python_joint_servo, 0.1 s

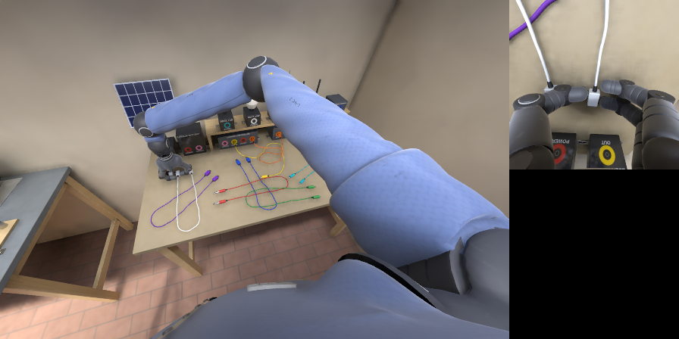R joints 91 -2 -111 81 -66 -6 81, 785 224 854, 19 4 -98, -5 100 3, 19, tips 0 -22 158, 15 19 158, -15 20 160. Torso joints 749. Base. Head -15 49. Camera 133 -22 1561, 63 -17 -76, -26 -97 0
arm.servo_j([1.596, -0.034, -1.933, 1.419, -1.158, -0.110, 1.412])
arm.gripper.move(0.019)
arm.move_thumb(0.000, -0.022, 0.158)
arm.move_index(0.015, 0.019, 0.158)
arm.move_middle(-0.015, 0.020, 0.160)
torso.move(0.749)
base.move(0.000, 0.000, 0.000)
head.move(-0.260, 0.856)

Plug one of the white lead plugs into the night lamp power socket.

arm.servo_j([1.595, -0.035, -1.934, 1.419, -1.157, -0.111, 1.412])
arm.gripper.move(0.021)
arm.move_thumb(0.000, -0.019, 0.158)
arm.move_index(0.015, 0.020, 0.161)
arm.move_middle(-0.015, 0.019, 0.160)
